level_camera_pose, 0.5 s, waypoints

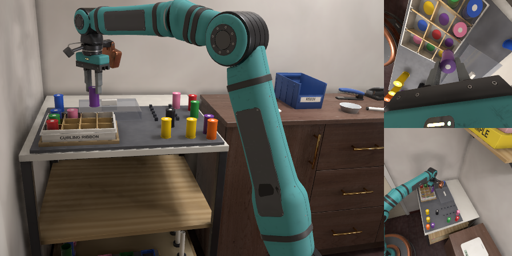R -319 328 1190, 0 100 0, -86 0 52, 34. Camera 481, 2 35 93, 100 -6 0
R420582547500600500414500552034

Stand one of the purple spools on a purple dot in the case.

R406587528500600500414500552028
